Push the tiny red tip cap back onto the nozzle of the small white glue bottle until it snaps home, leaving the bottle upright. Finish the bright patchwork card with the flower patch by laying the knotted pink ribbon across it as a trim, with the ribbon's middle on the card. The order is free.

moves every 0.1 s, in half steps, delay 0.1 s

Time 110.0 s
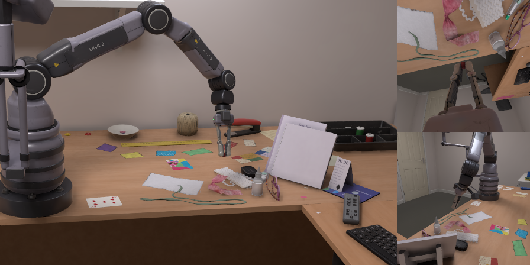C519 R525663689507590458598502520007

R578502502490478492500
R555502501495488495500
R535502501
R516502501
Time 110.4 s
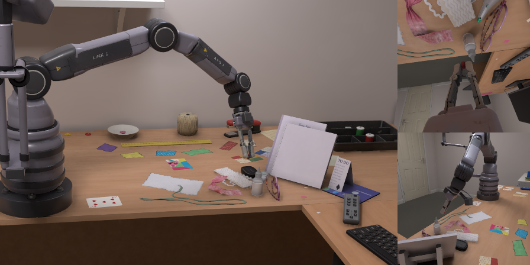C519 R543664690519587454593500537007

R508502500
hold
hold
R507502493
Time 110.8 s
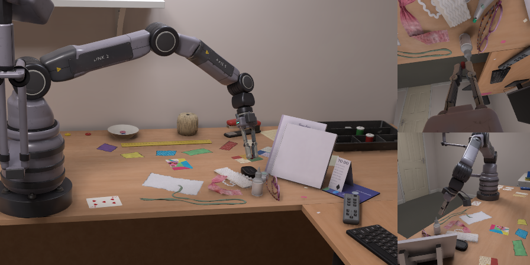C519 R545664690519587454593500537007

R515504483
R521508475
R523510475
R517510484
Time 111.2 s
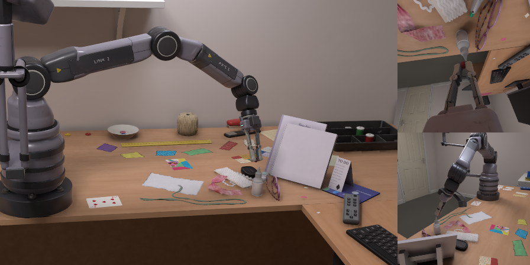C519 R547665687518587454593500537007

R507512493
R502512498
R500512498
hold
